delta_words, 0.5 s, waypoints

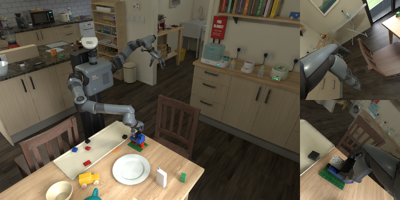R -93 984 1145, 0 100 1, 54 0 84, 57, tips 17 11 124, 27 86 125, 6 84 125, -14 43 56. L 60 674 1667, 1 100 0, -91 1 42, 96, tips 17 13 122, 29 -106 123, 6 -107 125, -18 -107 121. Base. Camera 1106, 0 52 85, 100 0 0

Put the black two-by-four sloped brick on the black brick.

R right 1 down 8 near 1 tipaway 0 close 15t505541489i498477497m500478495r500500500 L right 0 B500500500
